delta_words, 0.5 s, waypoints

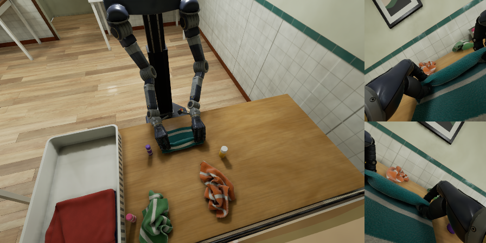R -92 894 471, 34 72 -61, 20 -69 -70, 4, tips 18 34 124, 17 55 126, 7 52 128, -13 48 122, -28 87 110. L 77 894 517, 0 72 -69, -19 68 71, 6, tips 17 -32 124, 21 -53 126, 3 -53 127, -13 -49 123, -28 -89 109. Base. Camera 1733, -1 80 59, 100 1 0

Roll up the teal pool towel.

R left 2 down 4 away 4 tipnear 1 close 4t501528488i502483492m498486492r500500500l501502500 L down 4 away 4 tipnear 1 close 6t501470487i497523490m502512493r501502499l501500500
